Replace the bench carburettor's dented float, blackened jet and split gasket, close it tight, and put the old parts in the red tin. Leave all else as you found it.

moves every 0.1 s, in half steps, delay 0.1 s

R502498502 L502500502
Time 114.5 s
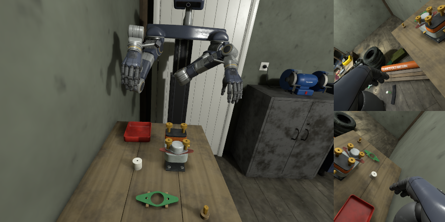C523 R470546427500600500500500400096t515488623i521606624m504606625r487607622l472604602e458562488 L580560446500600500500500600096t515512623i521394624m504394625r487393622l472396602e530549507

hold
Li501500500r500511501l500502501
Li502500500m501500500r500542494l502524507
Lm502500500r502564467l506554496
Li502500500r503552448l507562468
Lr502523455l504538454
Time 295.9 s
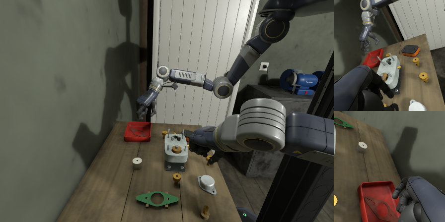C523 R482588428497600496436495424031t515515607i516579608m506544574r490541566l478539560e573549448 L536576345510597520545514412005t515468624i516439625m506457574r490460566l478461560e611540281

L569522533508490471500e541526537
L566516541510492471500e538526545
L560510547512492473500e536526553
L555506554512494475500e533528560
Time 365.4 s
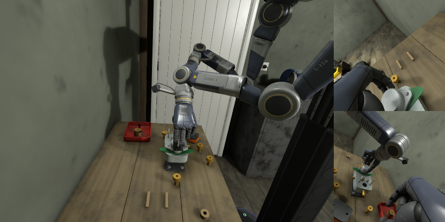C523 R528551445485595473455469416010t515529625i515565625m506543574r490540566l479539559e599544443 L515583371500600500500500600039t515481624i524427625m506427625r490457556l478458551e581533356

Lt500501500i500499500m500499500
Lt499502500i500498500m500498500
Lt500503500i500497500m500497500
Lt500504500i500496500m500496500
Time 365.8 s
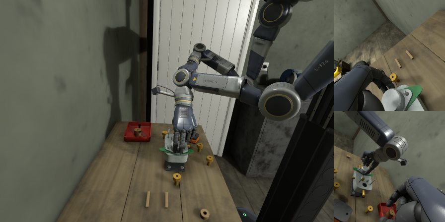C523 R528551445485595473455469416010t515529625i515565625m506543574r490540566l479539559e599544443 L515584371500600501500499600043t515483624i524425625m506425625r490457556l478458551e581533355

Lt500506500i500493500m500493500r500502504l500501504
Lt500504500r500501503l500501503
Lr500502507l501502506
Lm500499500r500501504l500500503
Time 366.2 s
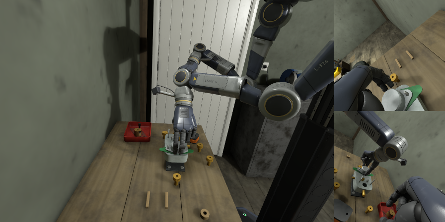C523 R528551445485595473455469416010t515529625i515565625m506543574r490540566l479539559e599544443 L515584371500600500500500600055t515488624i524419625m506419625r490458559l478459554e581533355

Lr500500504l500500503
Lr500500502l500500502
Lr500500502
Lr500500502
Lr500500502l501500501
L502496498r500501501
L502476498r500501501
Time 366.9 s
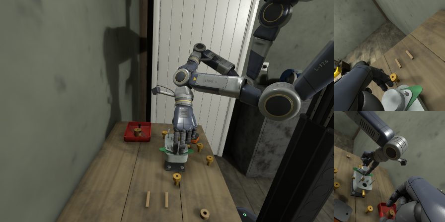C523 R528551445485595473455469416010t515529625i515565625m506543574r490540566l479539559e599544443 L515584371500600500500500600056t515489624i524418625m506418625r490459565l478460558e581533355

L502458498500502500500t500495500i499504500m500504500l500501501
L503458490500510500500t500488500i499512500m500512500
L502472478500520500500t500488500i500512500m500512500
L502498456500536500500t500497500i500501500m500501500
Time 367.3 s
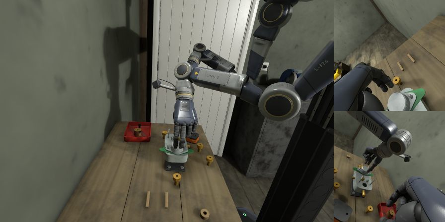C523 R528551445485595473455469416010t515529625i515565625m506543574r490540566l479539559e599544443 L515577370500600501503499600047t515484624i524422625m506422625r490460566l478461559e581534355

L501518436500554500500t500491499i500503499m500503499r500500498l501499498
L502530422500568500500t500498500i500503500m500502500r501500500l501500500
L503534419500572502500t500497500r500500501
L503544442500554502500t500499500i500501500m500501500r500500501l500500501
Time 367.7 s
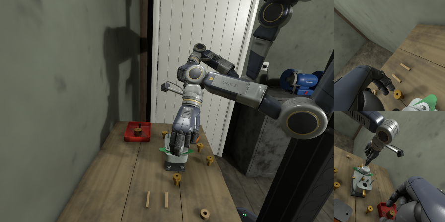C523 R528551445485595473455469416010t515529625i515565625m506543574r490540566l479539559e599544443 L515580358501600501540499592031t515475624i524429625m506429625r490460565l479461558e592541342

L503554468498532502500t501489498i499504499m500505499r500500498l500499498
L501550486498514502500t500497500i500502500m500502500r500500499l500499500
L500538496t500492498i499505499m500505499r500500498l500500498
L500520500t499507502i500498501m500498501r500500501l500500501
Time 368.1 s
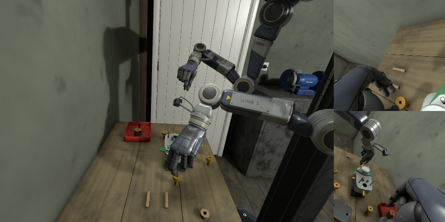C523 R529551444485595473455469416010t515529625i515565625m506543574r490540566l479539559e599544443 L515590349500600500564500577021t516469623i523433625m506433625r490460565l479460558e603544334

Lt499506501
Li501497501
hold
L502500498
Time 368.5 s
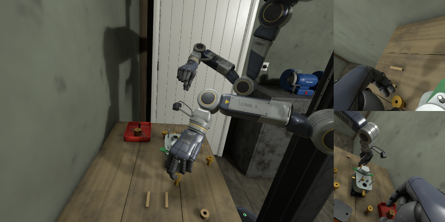C523 R528551444485595473455469416010t515529625i515565625m506543574r490540566l479539559e599544443 L515593349500600500564500577028t515474624i523432626m506432625r490460566l478460559e604544334

L502512500
L502522500
L502524500
L500522498
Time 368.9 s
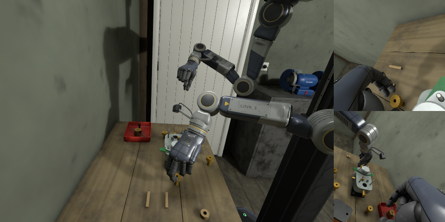C523 R528551444485595473455469416010t515529625i515565625m506543574r490540566l479539559e599544443 L515596349500600500564500577028t515475624i524432626m506431625r490460566l478460559e604544334

hold
L502502498
hold
Lt500495500i500506500m500505500
L502500500
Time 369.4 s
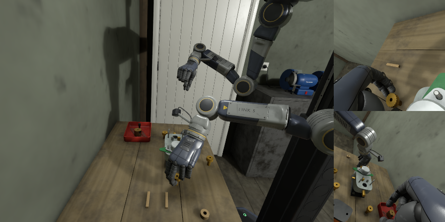C523 R528551444485595473455469416010t515529625i515565625m506543574r490540566l479539559e599544443 L515599349500600500564500577028t515475624i524432626m506431625r490460566l478460559e603544334

Li500506500m500506500
Lt501500500i500502500m500501500
Lt501493498i499504498m500503498r500500499
Lt502486496i499506497m500505497r500500497l500500498
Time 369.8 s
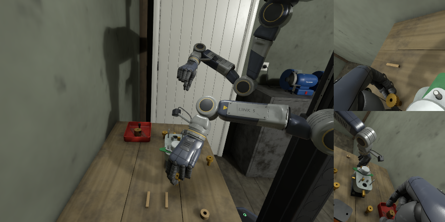C523 R528551444485595473455469416010t515529625i515565625m506543574r490540566l479539559e599544443 L515599349500600500564500577021t514472625i524436626m506436626r490460566l478460559e603544334

Lt502482495i498508497m500507497l501500497
Lr500500497
Li498509498r500500497l501499498
Lr500500497l500500498
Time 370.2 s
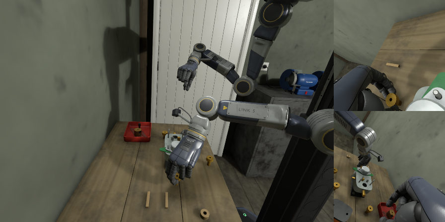C523 R528551444485595473455469416010t515529625i515565625m506543574r490540566l479539559e599544443 L515599349500600500564500577018t515470624i524436625m507437625r490460563l479460557e603544334

Lt501485495r500500497l500500498
hold
Li499509497r500499497l500499498
L502486498
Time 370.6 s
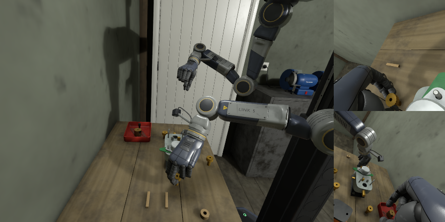C523 R528551444485595473455469416010t515529625i515565625m506543574r490540566l479539559e599544443 L515599349500600500564500577018t514469624i524437625m507437625r490460559l479460554e603544334

L502462498
L500434502500496500500t503485495m499507497r499499499l500499498
L498414506500490500500
L495412518500470500500
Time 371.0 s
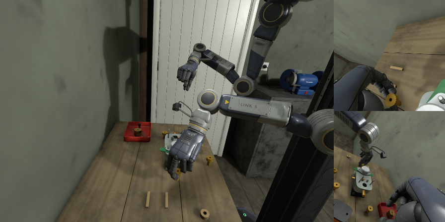C523 R528551444485595473455469416010t515529625i515565625m506543574r490540566l479539559e599544443 L515591349500600500563500578018t514470624i524437625m507437625r490459557l478459552e603544334

L489426537500440500500t503485496r500499499
L482444552500418498500
L481460558500406498500
L482470556500408500500
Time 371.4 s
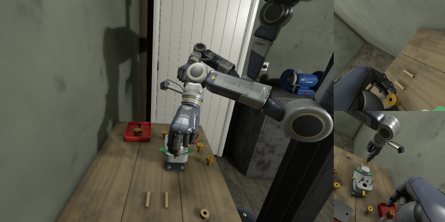C523 R528551444485595473455469416010t515529625i515565625m506543574r490540566l479539559e599544443 L512575356500600500528500596018t514470624i524437625m506437625r490458556l478458551e587539345

L484474547500418500500e431424594
L487480541500430500500e447418593
L495494537502446500500e455428562
L496506524500460500500
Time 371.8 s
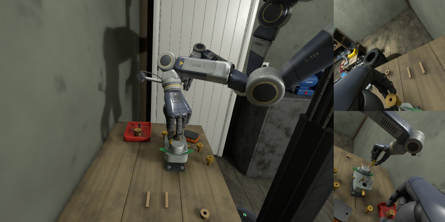C523 R528551445485595473455469416010t515529625i515565625m506543574r490540566l479539559e599544443 L508570367500600500466500594018t514470624i524437625m506437625r490458556l478458551e571523365

L499520508500478500500
L500526500
L502518498
hold
